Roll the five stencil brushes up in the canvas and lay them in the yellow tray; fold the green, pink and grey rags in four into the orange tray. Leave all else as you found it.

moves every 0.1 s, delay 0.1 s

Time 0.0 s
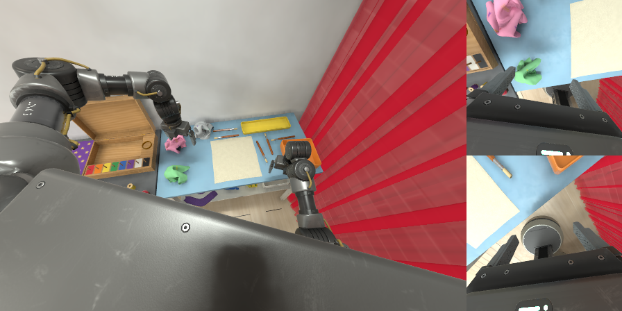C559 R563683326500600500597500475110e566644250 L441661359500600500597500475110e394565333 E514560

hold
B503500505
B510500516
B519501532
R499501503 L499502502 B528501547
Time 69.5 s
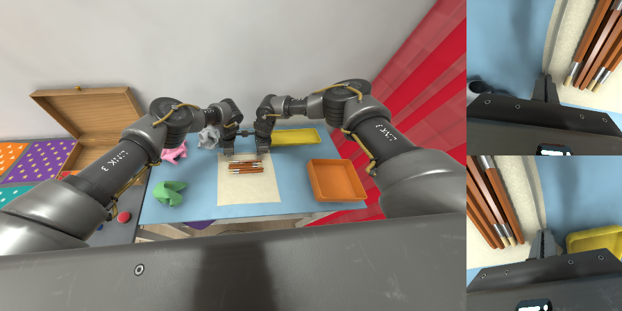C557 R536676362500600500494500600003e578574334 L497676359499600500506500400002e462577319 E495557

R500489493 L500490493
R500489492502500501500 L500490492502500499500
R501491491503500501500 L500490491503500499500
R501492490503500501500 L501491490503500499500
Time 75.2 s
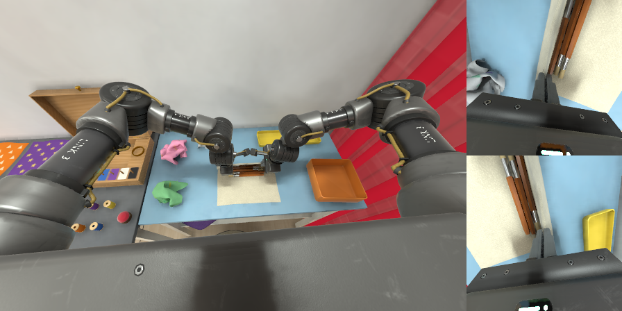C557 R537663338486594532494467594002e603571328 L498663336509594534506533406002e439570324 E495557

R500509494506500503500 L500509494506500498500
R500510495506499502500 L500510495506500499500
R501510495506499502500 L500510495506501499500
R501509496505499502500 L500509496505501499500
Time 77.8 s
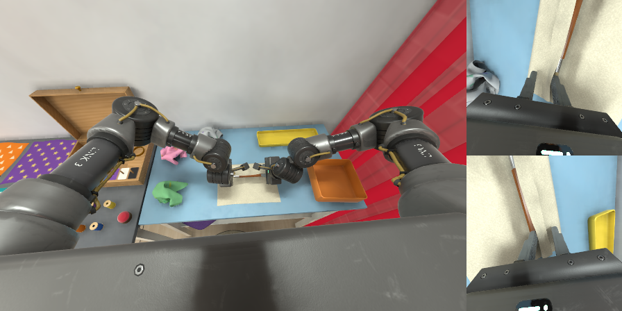C557 R538671335479587545495453588030e611584321 L499671332514587547506546411031e439579322 E495557

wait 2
R500499499 L499499499
R500497499 L499498498
R501494498 L499495497
R502492496500500500507 L499492496500500500507
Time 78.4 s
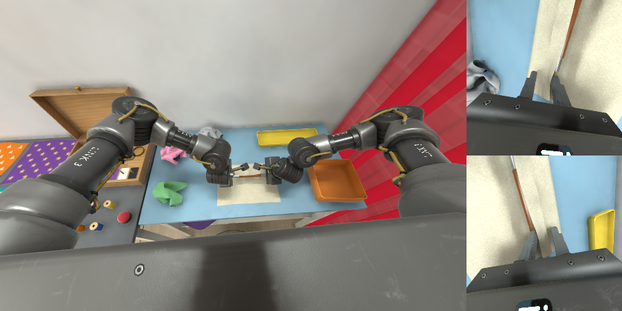C557 R538670334479587545495453588030e611583321 L499670332514587547506546411031e439578322 E495557

R501491496498500501500 L500490496498500499500
R499492496495500502518 L501491497496500498518
R497494499492499502500 L503494500493501496500
R494497502490499503516 L505498502490501495511
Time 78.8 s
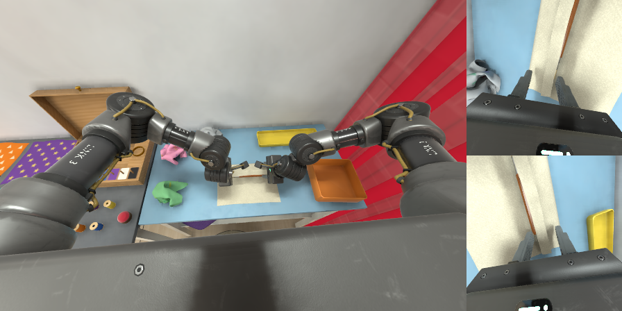C557 R538667333477588541496457590048e611580321 L499667330516589543506543410049e437576323 E495557

R493500504488499504500 L506500505488501494500
R492501504487499504511 L507501505488501494512e483497500
R492501504486498505500 L508500505488502493500
R491500504486498505511e499492503 L508500505488502493511
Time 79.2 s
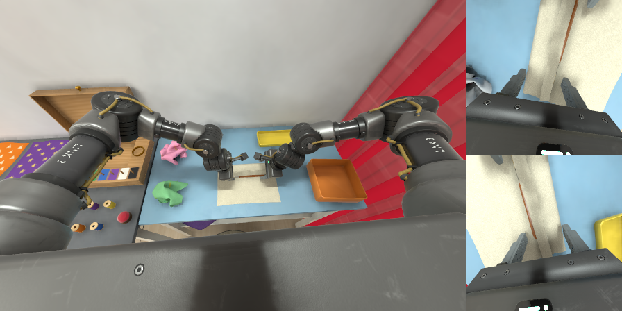C557 R535667334472593525496473596071e612577322 L502667332524593528508526404072e430575322 E495557

R492499504487499505500e498493503 L507501505487501493500
R492500504488499504510 L507500505488501493510
R493502503489499504500 L506501504489501494500
R494503503490499503500 L505502504491501495500
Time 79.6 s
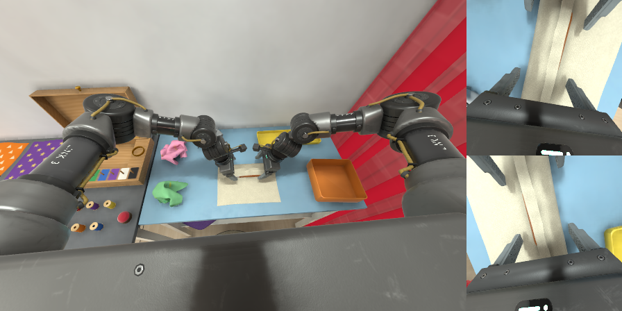C557 R531667336465594506495491600092e611575323 L505667334533594510508508401092e426576322 E495557

R496505502493499502500 L504505502494501497500
R498506501 L502506501497500498500
R499505500499500501500 L501505500498500499500
hold
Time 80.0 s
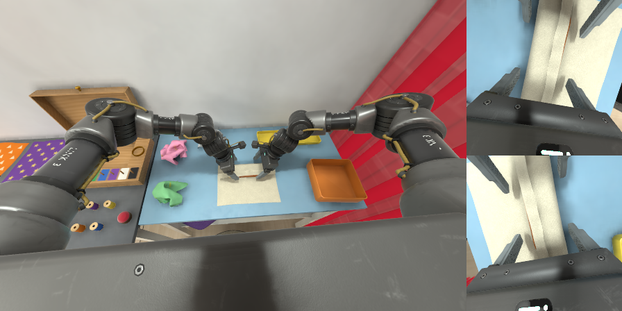C557 R530669337463593498494500600092e609576324 L506669335537593502507500400092e426578321 E495557

L500501500
hold
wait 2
R500501500
R500502500 L500501499
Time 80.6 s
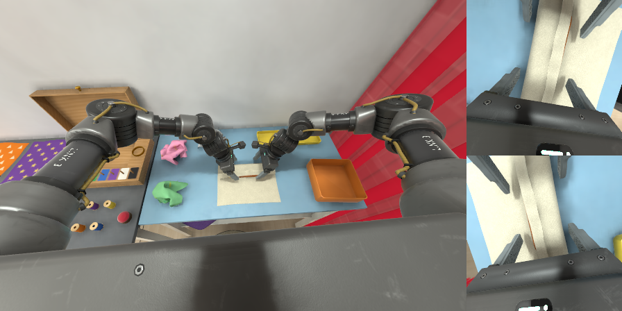C557 R530669337463593498494500600092e609576324 L506669335537593502507499400092e426579321 E495557

R500504500 L500503499
R500506500 L500506500
R500509500 L500509500
R500510500 L500511500
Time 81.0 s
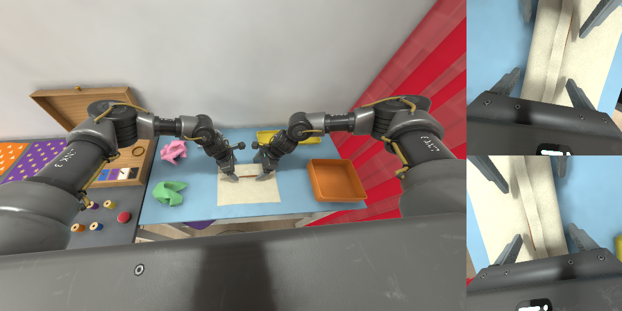C557 R530671337463593498494500600092e609577324 L506671335537593502507499400092e426580321 E495557

R500509500 L500510500
R500507500 L500507500
R500505500 L499504500
L499502500
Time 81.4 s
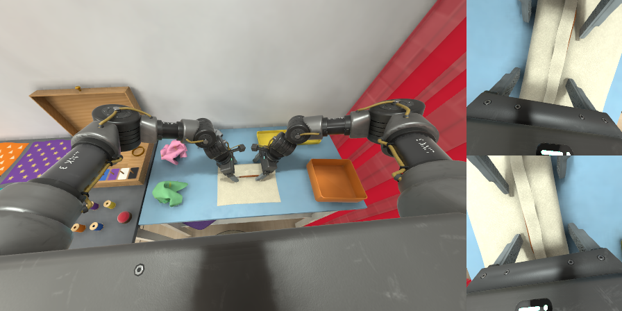C557 R530675337463593498494500600092e608580323 L506675335537593502507499400092e427583320 E495557

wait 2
R500500500
hold
R500500499500500500496 L500500500500500500496
hold
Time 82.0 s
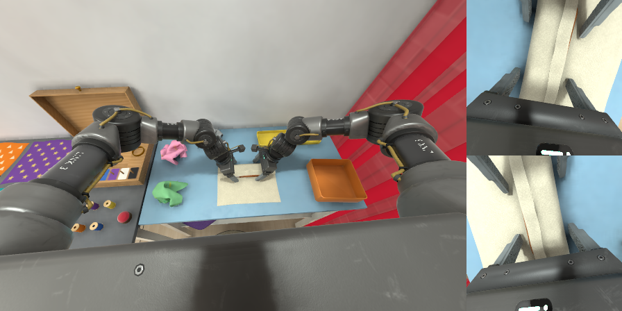C557 R530675337463593498494500600092e608580323 L506675335537593502507499400092e427583320 E495557

L500500500500500500497
hold
R500500500500500500496 L500500500500500500496
R500500501
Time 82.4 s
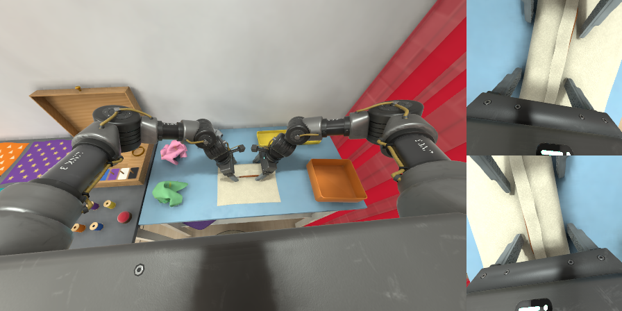C557 R530675337463593498494500600088e608580323 L506675335537593502507499400087e427583320 E495557

R500500501500500500496 L500500500500500500495
R500500502 L500500501
R500499503500500500496 L500500502500500500496
R499499503 L500500503
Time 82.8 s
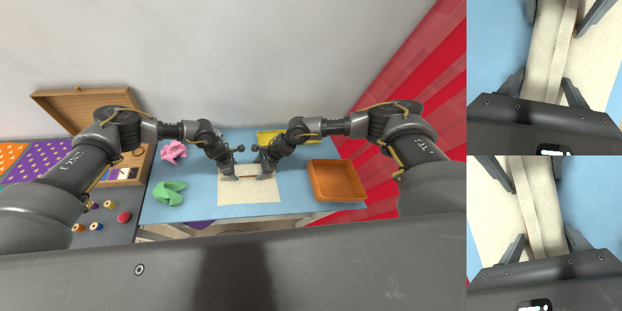C557 R530676337463593498494500600080e608581323 L506675336537593502507499400078e427583320 E495557

R499500503500500500496 L500500503500500500496
L500499503
R500500502500500500496 L500499503501500500496
R500500502 L499500503
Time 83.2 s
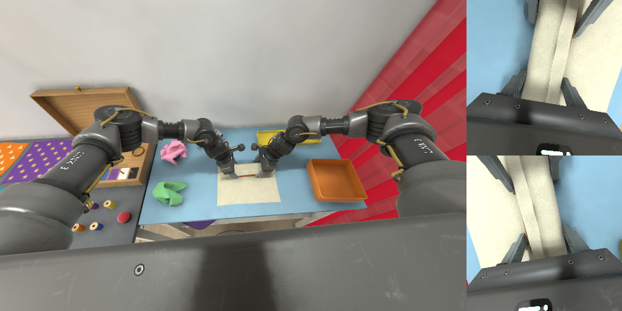C557 R530675338463593498494500600072e607580323 L506675337537593502507499400070e427583320 E495557

R500500503500500500496 L499500502500500500496
R500500503 L499500502
R499500503500500500496 L500500503500500500496
R499500503 L500500503
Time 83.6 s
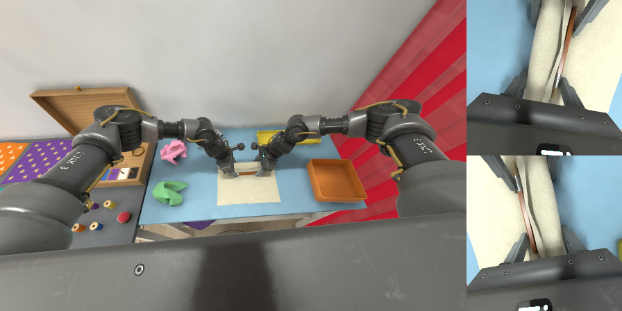C557 R530675340462593498494500600065e607580324 L506675338537593502507500400064e427583320 E495557

R500499502500500500496 L500500502500500500496
R500499502 L500500503
R500500503500500500496 L500500503500500500496
R500500503 L500500503
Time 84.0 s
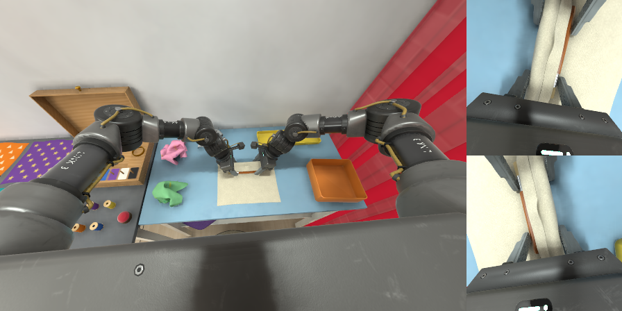C557 R530675341462593498494500600057e607580324 L506675339537593502507500400056e428583320 E495557

R500500502500500500496 L500500502500500500496
hold
R500500500500500500496 L500499500500500500497
R500500500
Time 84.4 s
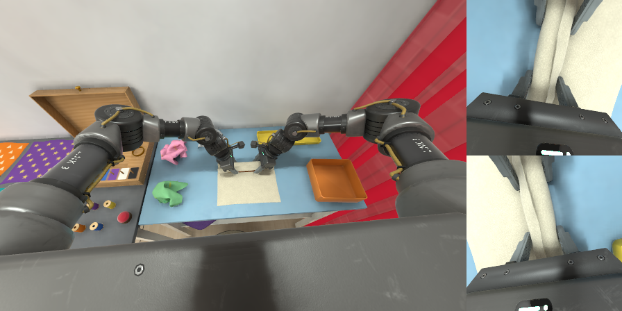C557 R530675342462593498494500600049e606580324 L506675340537593502507500400048e428583320 E495557

hold
hold
R500500501500500500496 L500500501500500500497
R500500502 L499500502500500500505
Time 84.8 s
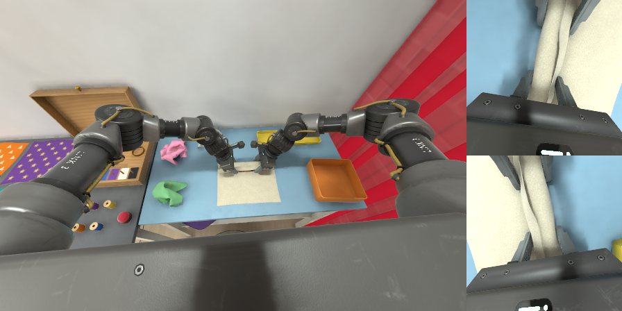C557 R530675342462593498494500600045e606580324 L506675340537593502507500400045e428583320 E495557

R500500502500500500496 L500500502500500500505
hold
R500500500500500500497 L500500500
hold
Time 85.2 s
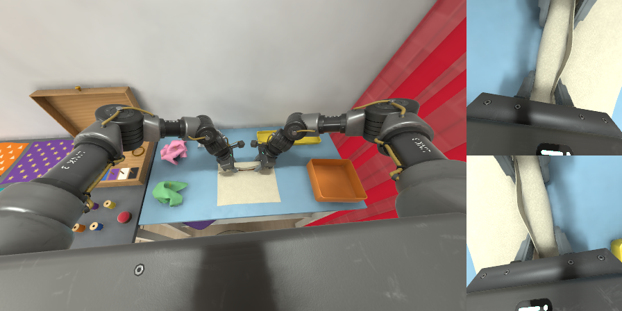C557 R530675342462593498494500600038e606580324 L506675341537593502507499400037e428582320 E495557

hold
L500500500500500500497
R500500500500500500497
R500500500500500500496
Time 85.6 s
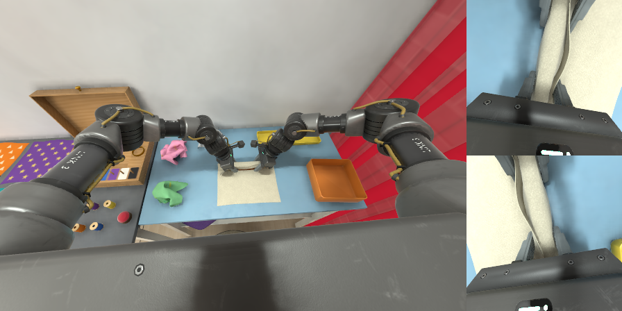C557 R530675342462593498494500600035e606580324 L506675341537593502507499400034e428583320 E495557

hold
R500500500500500500503
hold
hold
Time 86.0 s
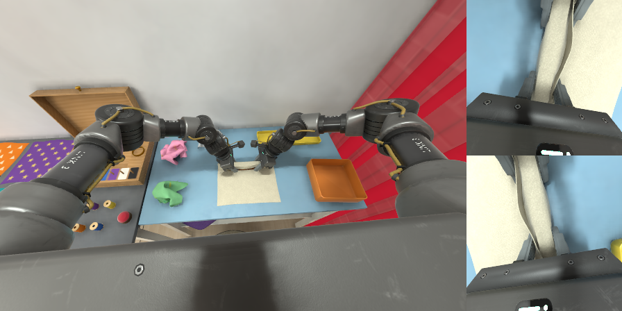C557 R530675342462593498494500600032e606580324 L506675341537593502507499400034e428583320 E495557

hold
hold
hold
hold
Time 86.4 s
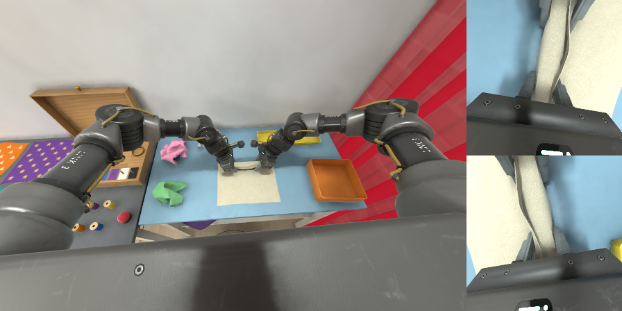C557 R530676342462593498494500600035e606580324 L506675341537593502507499400034e428583320 E495557

hold
hold
R500499500500500500496 L499500500500500500496
hold
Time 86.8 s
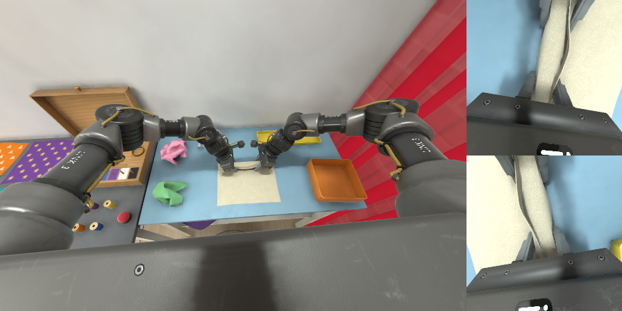C557 R530676342462593498494500600035e606580324 L506675341537593502507499400034e428583320 E495557

L500500500
R500500500500500499505
R500500500500500499490
hold
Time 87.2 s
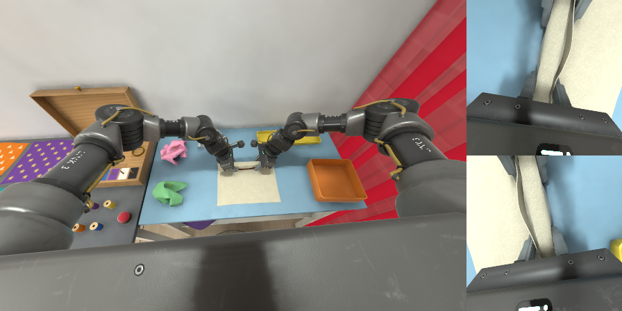C557 R530675343463593498494500600030e606580324 L506675341537593502507499400030e428583320 E495557

R500501499500500500504
R500501499500500500490 L500500500500500500496
R500501499500500500490
hold
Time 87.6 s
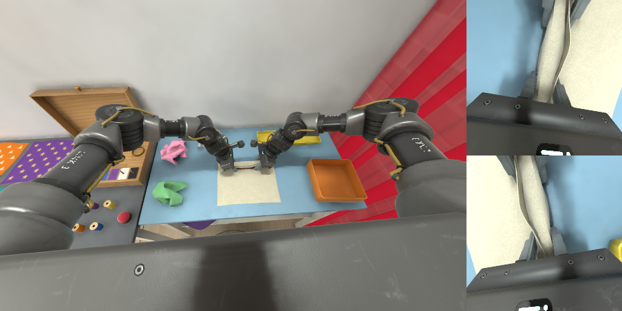C557 R530675343463593498494500600028e606580324 L506675341537593502507499400030e428583320 E495557

R500500500500500500496
hold
hold
R500499500
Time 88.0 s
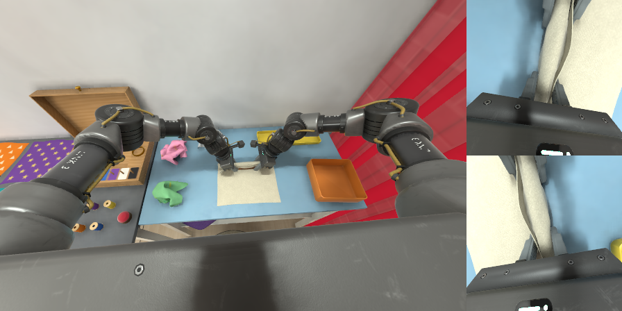C557 R530676342463593498494500600028e606580324 L506675341537593502507499400027e428583320 E495557

hold
hold
R500500500
hold
hold
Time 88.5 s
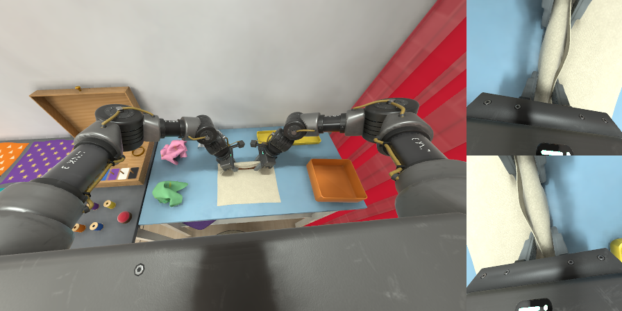C557 R530675343463593498494500600028e606580324 L506675341537593502507499400027e428583320 E495557

hold
R500500500500500500497 L500500500500500500497
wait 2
R500500499500500500497
hold
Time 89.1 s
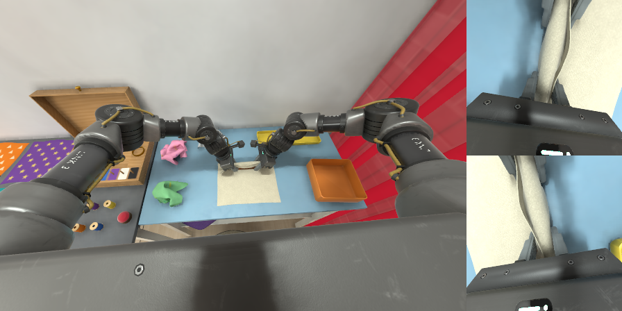C557 R530675343463593498494500600028e606580324 L506675341537593502507499400026e428583320 E495557

hold
hold
hold
hold
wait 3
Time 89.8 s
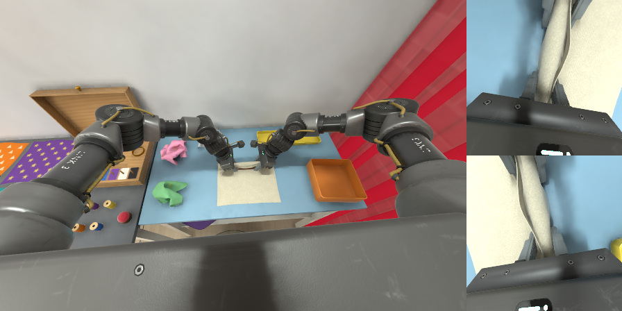C557 R530675342463593498494500600028e606580324 L506675341537593502507499400026e428583320 E495557

hold
R500499500503500500500 L500499500503500500500
R500498501506500500500 L500498500506500500500
R500497500509500500500 L500497500509500501500
R500497499511500501500 L500497499511500501500
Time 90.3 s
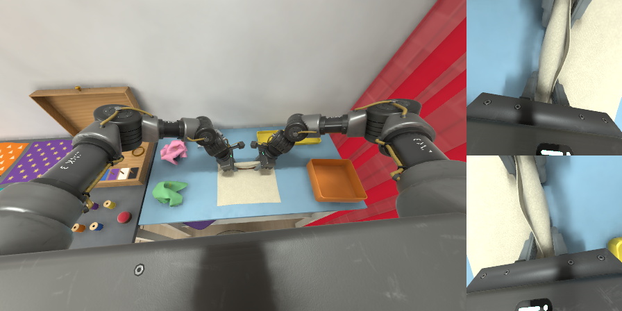C557 R530675343463593503494494600028e607580324 L506675341537593507507505400026e427583320 E495557

R500497499513500501500 L500497499513500501500
R500497499514500501500 L500498499514500500500
R499497499514500501500 L500498499514500500500
R499498499514500501500 L500498498514500501500
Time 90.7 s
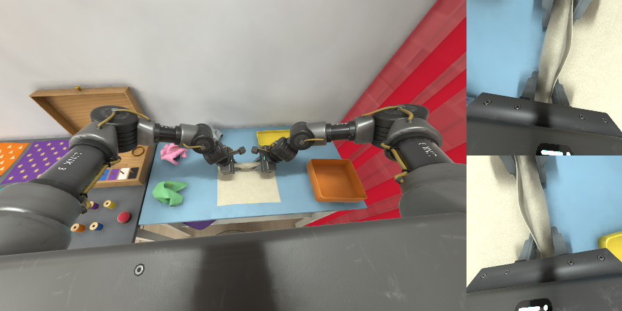C557 R530674342462590520495476597028e611582321 L506674341536590525506524403026e425583319 E495557

R499497499514500501500 L500497499514500501500
R500497499514500501500 L501497499514500501500e500504499
R500497499515500501500e511513487 L501498499515500501500
R500498498515500502500 L501498498515500501500
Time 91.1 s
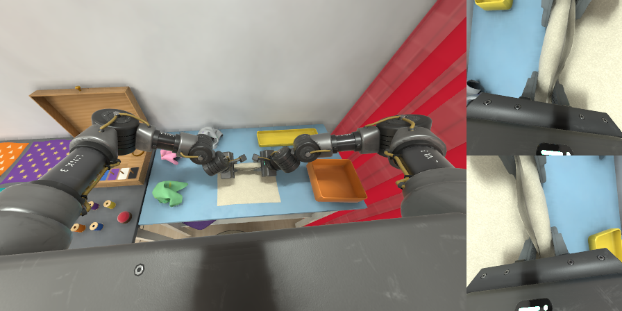C557 R530673342461584538495456590028e616586317 L506673340534584543506543410026e424585319 E495557

R499498498515500502500 L501498498514500500500
R499498498515500501500 L501498498514500500500
R499497498514500501500 L501498498514500501500e509501501
R499498498514500501500 L501498498514500501500
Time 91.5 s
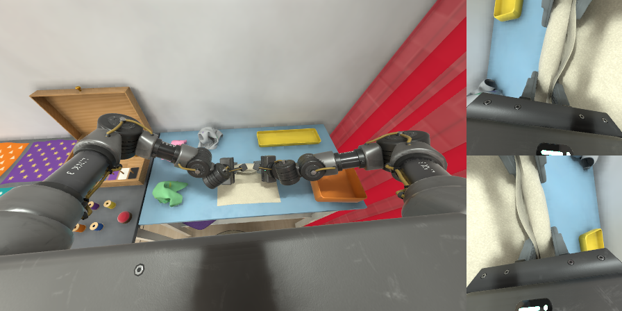C557 R530672341460573555495439579028e620594310 L506672340533573559505561421026e424588318 E495557

R500498499515500502500 L501498498515500501500
R500499499515500501497 L501498498514500501500
R500499499512500501500e494522487 L500498499512500501500
R500499499509500501500 L502499499509501500500e523498501
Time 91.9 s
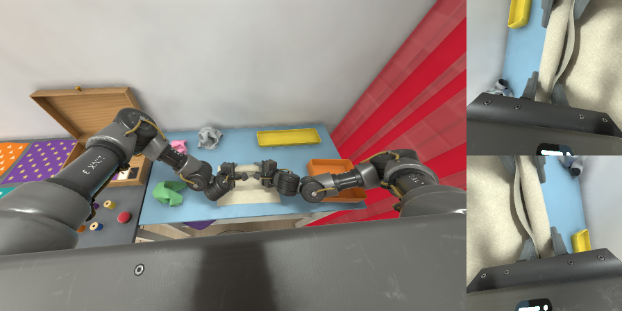C557 R530672341459561568496424565026e620605302 L506672339532561573504576435025e433586319 E495557

R500499500508500501497 L502500499507501500500e499522492
R499499499508500500500 L502500498506500500500e485542483
R498499499508500500497 L498499499507500500500e486548478
R499499499506500501500 L497499500506500500500e493536481
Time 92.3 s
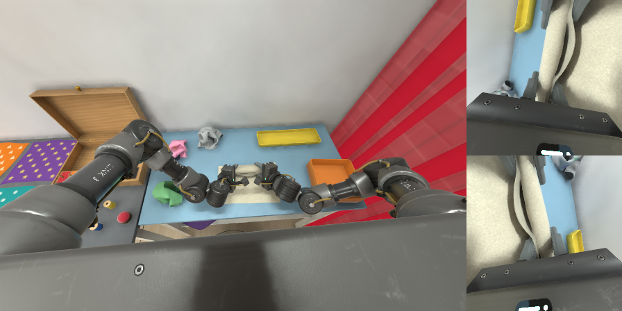C557 R530671340459553574496418556026e619611298 L507671338532554578503582443024e435593316 E495557

L498499501504500500500
L500499502
hold
hold
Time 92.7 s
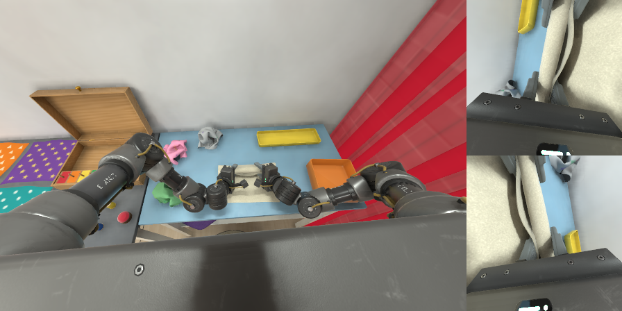C557 R530671340458550576497415553026e617614296 L506671338532550580503584446024e433602312 E495557

hold
hold
hold
hold
